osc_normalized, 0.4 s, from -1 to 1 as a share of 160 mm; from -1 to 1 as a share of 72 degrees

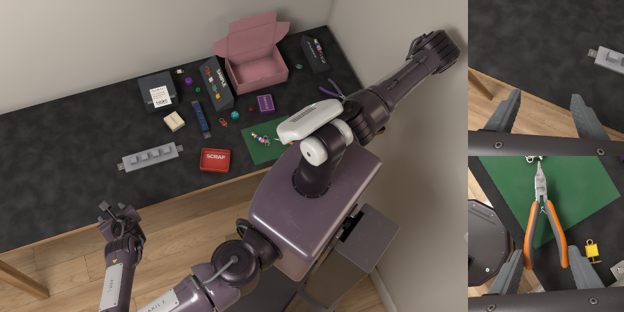R 209 -378 41, 33 10 -94, 52 -85 9, 53. L 515 256 139, 69 -15 -71, -21 -98 0, 60. Base. Camera -59 425 1521, 26 -36 -90, -78 -62 2

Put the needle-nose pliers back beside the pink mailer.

[0.103, -0.184, 0.288, -0.213, -0.036, 0.040, 0.22, 0.000, 0.000, 0.000, 0.000, 0.000, 0.000, -0.10, 0.000, 0.000, 0.000]
